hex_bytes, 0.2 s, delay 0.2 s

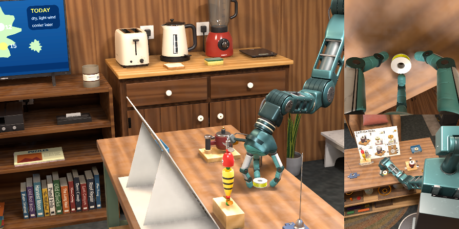R 246 680 1548, 0 100 0, 84 0 55, 60, tips 0 -38 153, 33 19 153, -33 19 152. Base. Camera 697, -1 29 96, 100 3 0

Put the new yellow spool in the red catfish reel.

800800800800800800A2B8008348007CF7E27FE8247E7801800800800
